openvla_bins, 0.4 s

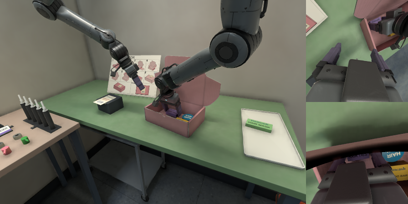R 110 49 841, 29 71 64, 77 23 -60, 77. L -73 -92 849, 49 78 38, 26 28 -92, 94. Base. Camera 445, -7 -89 -44

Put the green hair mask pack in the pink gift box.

126 103 115 128 128 128 223 128 128 128 128 128 128 255 128 128 128
